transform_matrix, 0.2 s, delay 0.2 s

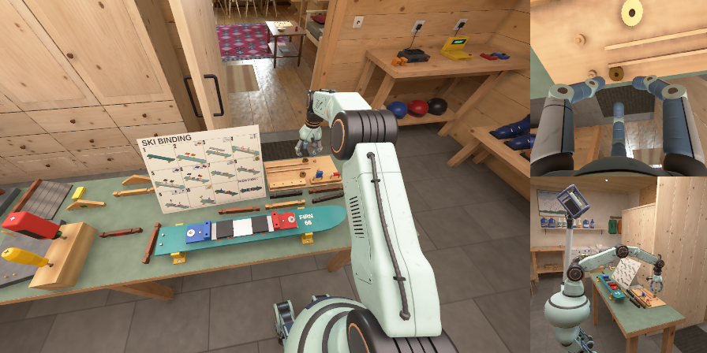R 644 -87 69, -1 0 -100, 64 77 -1, 46, tips 0 -31 147, 27 16 146, -27 16 147. Base. Head -9 52. Camera 47 199 678, 61 -9 -78, -15 -99 0
matrix: -0.768 0.640 -0.011 0.644 0.640 0.768 -0.001 -0.087 0.007 -0.008 -1.000 0.069; gripper: 0.046; thumb: 0.000 -0.031 0.147; index: 0.027 0.016 0.146; middle: -0.027 0.016 0.147
base: 0.000 0.000 0.000
head: -0.150 0.901

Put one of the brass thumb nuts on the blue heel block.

matrix: -0.770 0.639 -0.005 0.644 0.639 0.770 -0.002 -0.089 0.003 -0.005 -1.000 0.062; thumb: 0.000 -0.032 0.147; index: 0.027 0.015 0.146
